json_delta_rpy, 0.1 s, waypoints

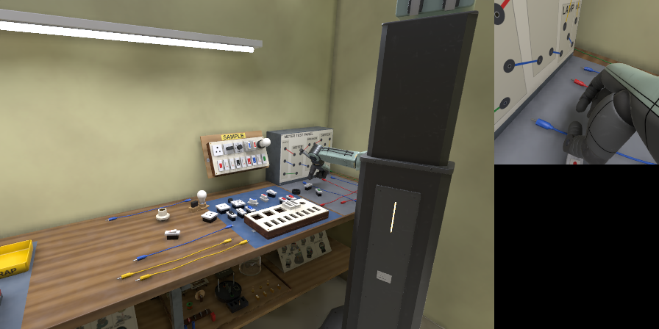R 323 508 49, 14 40 -91, 97 -26 3, 9, tips 22 37 129, 23 76 130, 8 52 90, -13 49 80. Base. Camera -1118 -121 551, 76 59 -26, 62 -79 0

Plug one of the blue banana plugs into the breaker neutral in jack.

{"arm": {"position": {"x": -1.6, "y": 7.2, "z": -10.1}, "rotation": {"roll": 0.0, "pitch": 0.3, "yaw": 0.1}, "grip": 0.08, "thumb": {"thumb_x": 0.0, "thumb_y": -0.5, "thumb_z": 0.1}, "index": {"index_x": -0.3, "index_y": -0.4, "index_z": 0.1}, "middle": {"middle_x": -0.1, "middle_y": 0.0, "middle_z": 0.5}, "ring": {"ring_x": -0.5, "ring_y": 0.0, "ring_z": 0.1}}}
